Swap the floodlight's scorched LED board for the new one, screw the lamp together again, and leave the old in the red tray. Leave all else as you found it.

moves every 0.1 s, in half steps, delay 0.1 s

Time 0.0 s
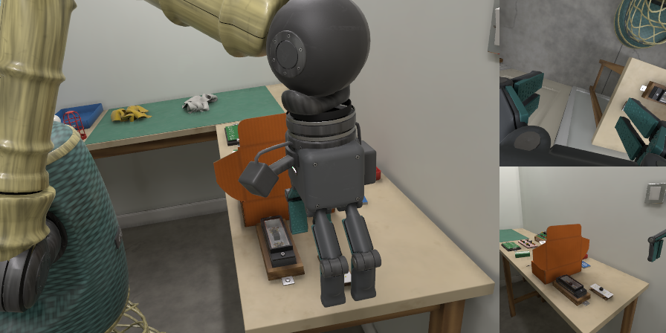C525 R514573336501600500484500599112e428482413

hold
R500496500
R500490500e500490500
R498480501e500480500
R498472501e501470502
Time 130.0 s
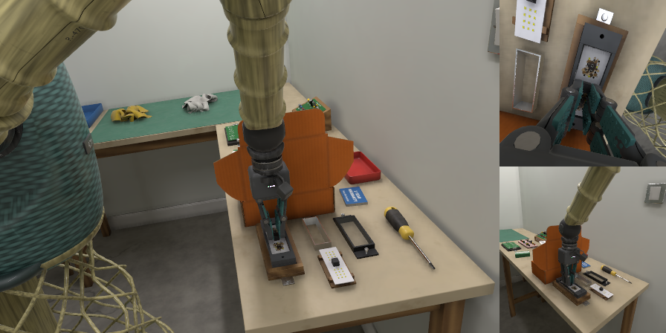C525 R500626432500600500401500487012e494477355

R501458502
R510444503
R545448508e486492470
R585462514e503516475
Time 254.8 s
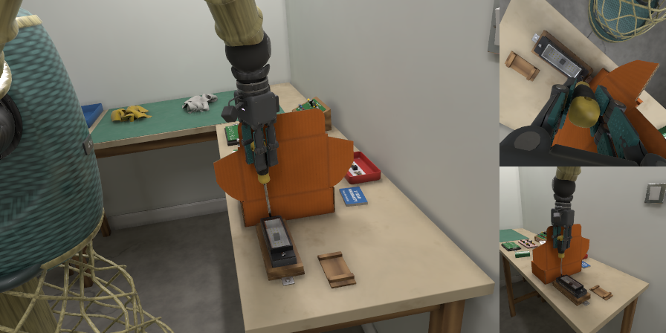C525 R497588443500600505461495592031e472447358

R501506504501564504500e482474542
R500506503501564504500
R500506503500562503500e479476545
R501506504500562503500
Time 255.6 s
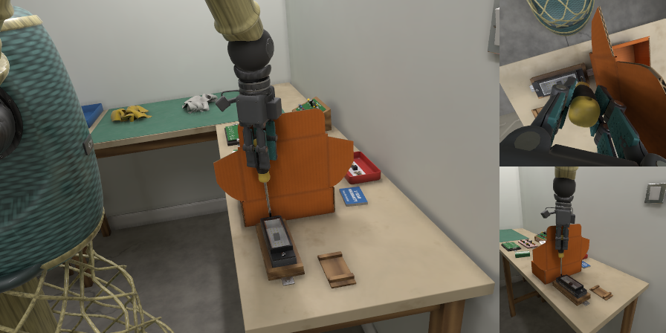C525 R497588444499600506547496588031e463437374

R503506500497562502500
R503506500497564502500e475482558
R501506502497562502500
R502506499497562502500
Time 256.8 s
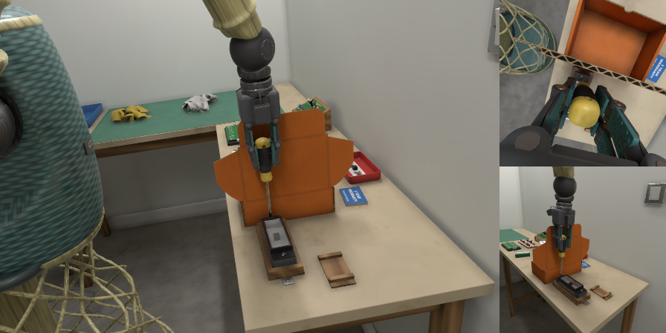C525 R499588444500600506599499514031e452430393

R499488498
R500492500500492500500
R500498500500456497500
R502500499502416496500e536518436
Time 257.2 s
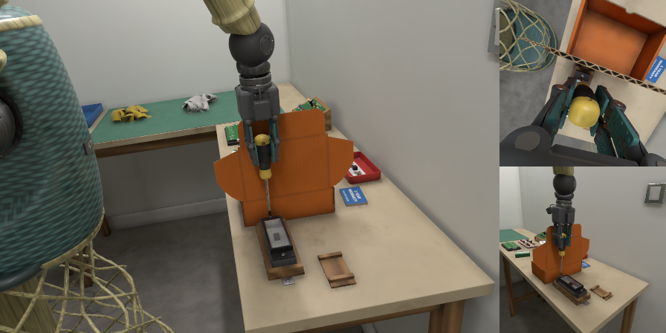C525 R498586444500600505598499521031e451429393

R502500499502400496500e547526417
R502500499502398493500
R500500500502398493500e543534422
R498498501501396494500
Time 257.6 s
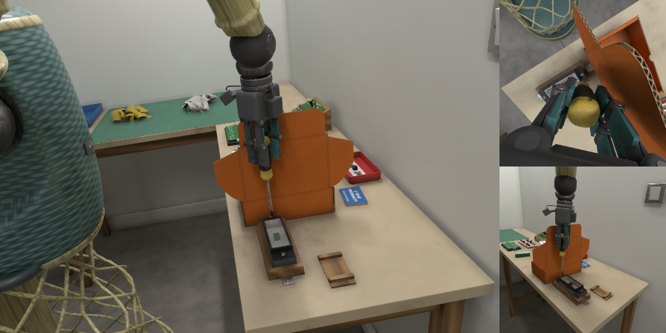C525 R499586444500600505556496583031e459434378

R502500499501398494500e546546423
R502502499501398494500
R500500500501398494500e541552429
R501500502501398494500
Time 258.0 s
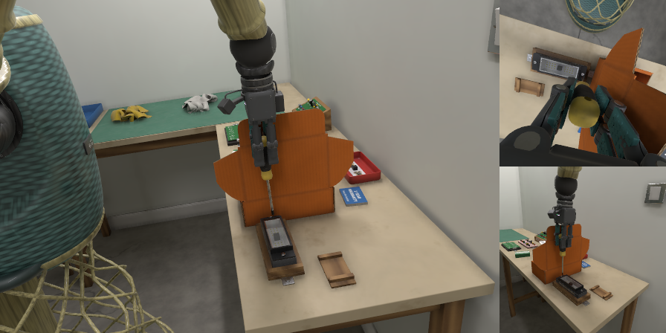C525 R499587444499600505480495598031e469444361

R500500500502396493500e536556439
R500500500502396493500
R500500500501398494500e530554451
R500500500501398494500
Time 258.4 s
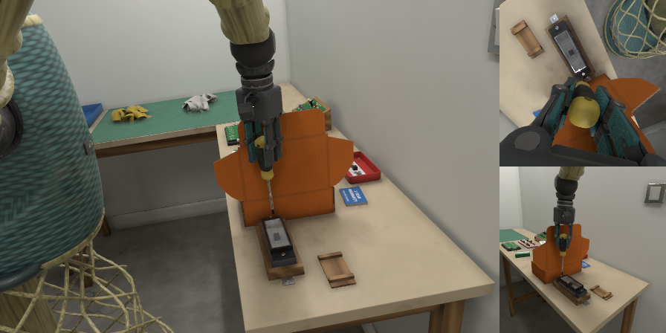C525 R499586444499600505416497553031e477455348

R500500500501398494500e526552459
R500500500501396494500
R500500500501396494500e521546468
R500500500501396492500
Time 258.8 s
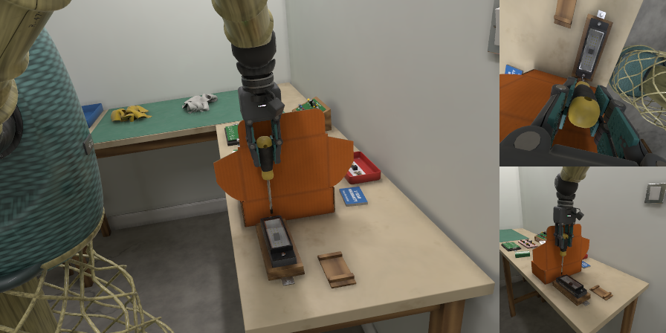C525 R499587443499600505403500477031e483467339

R500500500501398492500e516544472
R500500500501398494500
R500500500501396494500e514540476
R500500500501396494500
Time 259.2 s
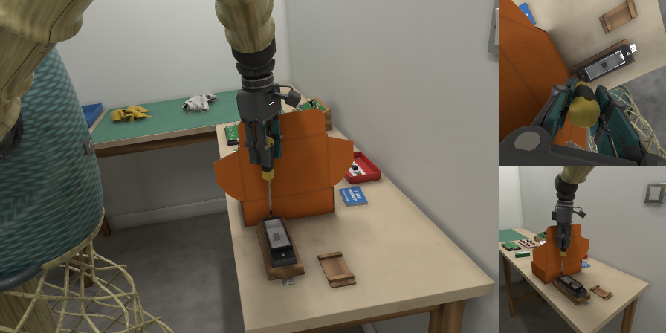C525 R499587443499600505448504415031e486476333

R500502500501396494500e513536484
R500500500501402494500e510536484
R500500500501434494500
R498500501500468497500
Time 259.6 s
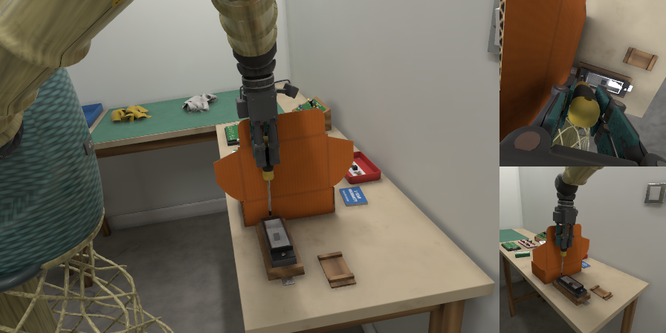C525 R499587443499600505520505402031e489484329

hold
R498498501500498500500
hold
hold
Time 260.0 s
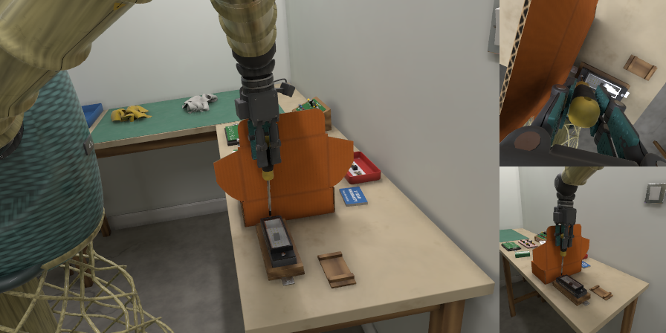C525 R499587443499600505528505404031e489485329

R500502503
R500506503
R500512500
R500514500500502500500
